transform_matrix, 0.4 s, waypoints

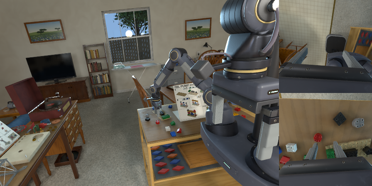R 311 -575 78, 0 -1 -100, 8 -100 1, 48. L 353 271 463, 0 0 -100, 0 -100 0, 110. Base. Camera 573 503 661, -12 -94 -33, -98 16 -11
right matrix: 0.996 0.084 0.003 0.311 0.084 -0.996 -0.006 -0.575 0.002 0.006 -1.000 0.078; gripper: 0.048
left matrix: 1.000 0.000 -0.002 0.353 0.000 -1.000 0.001 0.271 -0.002 -0.001 -1.000 0.463; gripper: 0.110
base: 0.000 0.000 0.000

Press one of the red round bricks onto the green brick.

right matrix: 0.997 0.081 0.005 0.319 0.081 -0.997 -0.004 -0.547 0.005 0.005 -1.000 0.059
left matrix: 1.000 0.000 -0.001 0.353 0.000 -1.000 -0.001 0.271 -0.001 0.001 -1.000 0.463
base: 0.000 0.000 0.001
